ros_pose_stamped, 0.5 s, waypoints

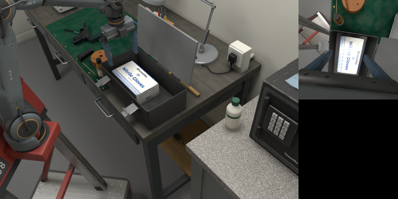R 353 392 165, 0 -1 -100, 71 71 -1, 117. Camera 708 -586 948, -18 67 -72, 98 17 -9
pose: {position: {x: 0.3529, y: 0.3919, z: 0.1647}, orientation: {x: 0.383, y: 0.924, z: -0.004, w: 0.000}}
gripper: {position: 0.1171}

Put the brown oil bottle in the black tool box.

pose: {position: {x: 0.2458, y: 0.4287, z: 0.1669}, orientation: {x: 0.383, y: 0.924, z: -0.007, w: -0.001}}
gripper: {position: 0.1100}
